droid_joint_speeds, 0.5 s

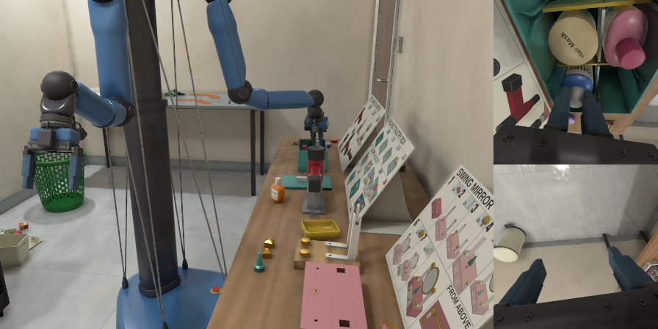R joints 52 -6 123 0 -92 -3, 325 -527 1012, 27 -34 -90, 76 65 -2, 94. L joints 62 6 82 -20 -73 54, 228 645 857, -16 38 -91, -93 -38 0, 21. Torso joints 801. Base. Camera 1242 -835 1336, -67 68 -31, 72 70 -1

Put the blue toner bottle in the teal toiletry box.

[0.00, 0.00, 0.00, 0.00, 0.00, 0.00, 0.00, 0.01, 0.02, -0.07, 0.01, 0.04, 0.00, 0.67, 0.000, 0.000, 0.000, 0.000]
